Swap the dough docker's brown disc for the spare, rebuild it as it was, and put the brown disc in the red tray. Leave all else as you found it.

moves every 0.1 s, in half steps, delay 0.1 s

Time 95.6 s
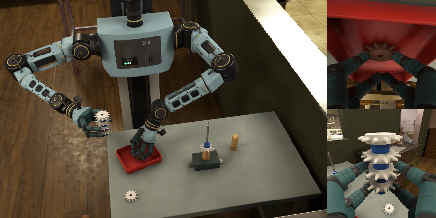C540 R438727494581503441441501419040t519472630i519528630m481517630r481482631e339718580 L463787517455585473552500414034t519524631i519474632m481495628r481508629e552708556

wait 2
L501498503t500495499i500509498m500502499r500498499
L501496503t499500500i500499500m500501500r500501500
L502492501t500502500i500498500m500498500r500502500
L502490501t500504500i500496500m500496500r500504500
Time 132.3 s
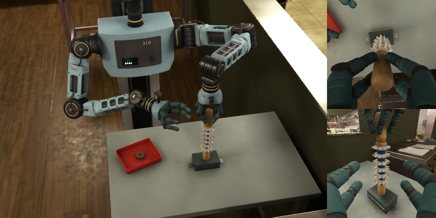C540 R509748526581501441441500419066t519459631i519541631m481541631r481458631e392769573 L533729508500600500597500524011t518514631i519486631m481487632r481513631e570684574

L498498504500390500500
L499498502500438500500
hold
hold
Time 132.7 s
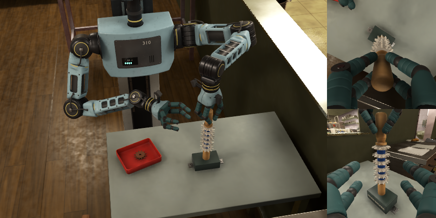C540 R509748526581501441441500419066t519459631i519541631m481541631r481458631e392769573 L533729508500600500574500567011t518514631i519486631m481487632r481513631e569683575

hold
hold
Lt500494500i500505500m500506500r500494500
L496498503500502500500
Lt500494500i500506500m500506500r500494500
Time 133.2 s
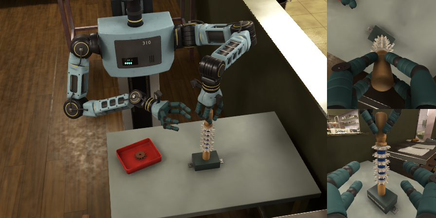C540 R509748526581501441441500419066t519459631i519541631m481541631r481458631e392769573 L533729508500600500574500567006t518511632i519489631m481490632r481510632e569683575

L497498501500512500500t500493499i500506499m500506499r500494499
L497500501500552500500t500496499i500504499m500503499r500496499
L497500501500600500500t500491496i500510495m500512495r500488495
L497500501500638500500t500486493i500519491m500519490r500480490
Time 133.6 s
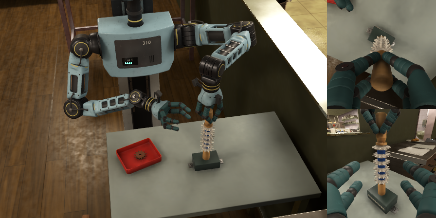C540 R509748526581501441441500419066t519459631i519541631m481541631r481458631e392769573 L533729508500600501587500549000t519508632i519491631m481493632r481509632e570683575

L497498501500654500500t500483491i500524487m500524486r500475486
L497498501500660500500m500522487e501508498
L497498501500660500500
L497498501500662500500t499486493
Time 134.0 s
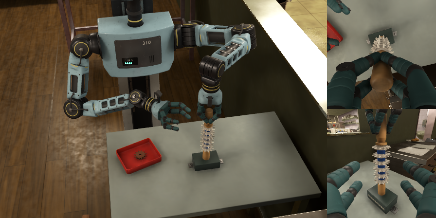C540 R509748526581501441441500419066t519459631i519541631m481541631r481458631e392769573 L533729508500600501594500465000t520505630i519493631m481495631r481506631e570685574

L497498501500662500500
L497498501500662500500
L497498501500662500500
L497498501500662500500e501508498
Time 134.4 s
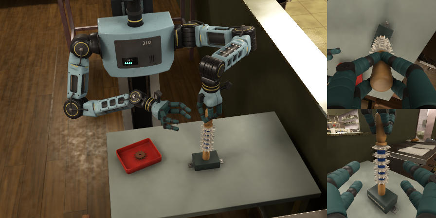C540 R509748526581501441441500419066t519459631i519541631m481541631r481458631e392769573 L533729508500600501531500405000t520504630i519493631m481495631r481506631e570688573

L497498501500662500500
L497498501499662502500
L497498501499662502500
L497498501499662502500
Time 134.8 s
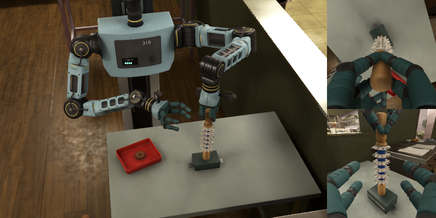C540 R509748526581501441441500419066t519459631i519541631m481541631r481458631e392769573 L533729508500600500445500416000t520504630i519493631m481495631r481506631e571689573

L497498501498662499500
L497498501498662499500e499504497
L497498501498662499500
L497498501500662500500
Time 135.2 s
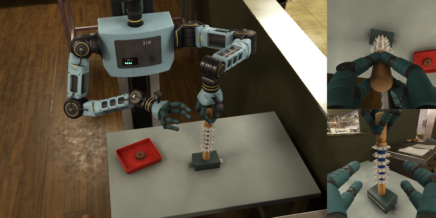C540 R509748526581501441441500419066t519459631i519541631m481541631r481458631e392769573 L533729509500600500400500491000t520504630i519493631m481495631r481506631e571690573

L496498500500662500500
L496498500500662500500
L496498500500662500500
L496498500500662500500e499506497
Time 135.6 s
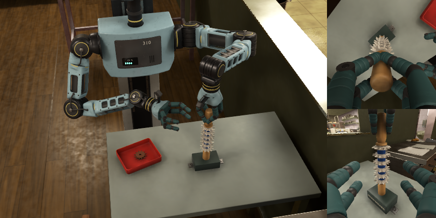C540 R509748526581501441441500419066t519459631i519541631m481541631r481458631e392769573 L533730508500600500431500572000t520504630i519493631m481495631r481506631e571692572

L496498500500662500500
L496498500500662500500
L496498500500654500500
L496498500500612500500
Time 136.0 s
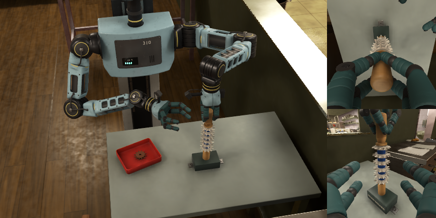C540 R509748526581501441441500419066t519459631i519541631m481541631r481458631e392769573 L533730508500600500513500599000t520504630i519493631m481495631r481506631e571693572

L496498500500564500500
hold
hold
hold
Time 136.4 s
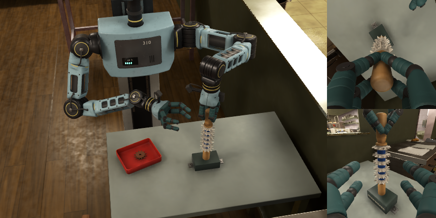C540 R509748526581501441441500419066t519459631i519541631m481541631r481458631e392769573 L533730508500600500540500592000t520505630i519493631m481495631r481507631e571694572

hold
L496498503500496500500t499489493i500519489m500519489r500480488
L496498503500494500500t499496497i500510495m500508495r500490494
L496498503500488500500t499505500i500498499m500496499r500502499
L496496503500476500500t499508501i500493501m500491501r500506500
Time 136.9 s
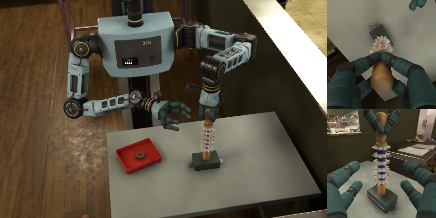C540 R509748526581501441441500419066t519459631i519541631m481541631r481458631e392769573 L533730508500600500537500593000t519507630i519493631m481495630r481508631e571694572

L496496503500436500500t499508501i500493501m500490501r500507500e499492502
L496496503500394500500t499507501i500493501m500490502r500507501
L496498503500360500500t499505501m500494501r500507501
L498498504500346500500t500501500i500499500m500499500
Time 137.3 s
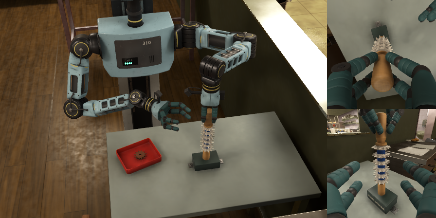C540 R509748526581501441441500419066t519459631i519541631m481541631r481458631e392769573 L533729508499600500491500600013t518515631i519486631m481485631r481514631e571693572

L499500502500342500500t500499500i500501500m500502500r500501500
L499500502500340500500r500498500e500488504
L499498502500340500500
L498498504500340500500t500499500
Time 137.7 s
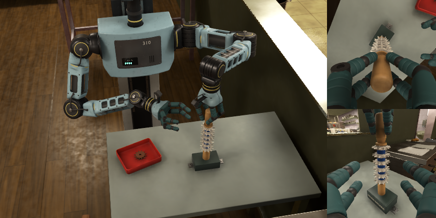C540 R509748526581501441441500419066t519459631i519541631m481541631r481458631e392769573 L533730508500600500418500557012t518514631i519486631m481486631r481514631e571692573

L496498503500340500500
L497498501500340500500
L497498501500340500500
L499498502501340498500e496486500
